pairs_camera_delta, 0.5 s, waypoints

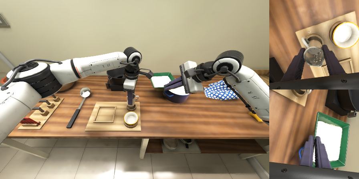R 181 -13 501, -39 26 89, -7 -97 25, 6. L -20 59 533, -4 73 68, -19 66 -73, 45. Base. Head 0 42. Camera 489, 0 -74 -67

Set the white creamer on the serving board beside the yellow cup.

R: position x=+0 y=-2 z=-2 rotation rx=+0.7 ry=-0.5 rz=+0.4 grip=-5 | L: position x=+0 y=+23 z=+19 rotation rx=+0.1 ry=+0.0 rz=+0.0 grip=-10 | base forward=+0 left=+0 turn_left=+0.0 | head pan=+0.5 tilt=-0.1
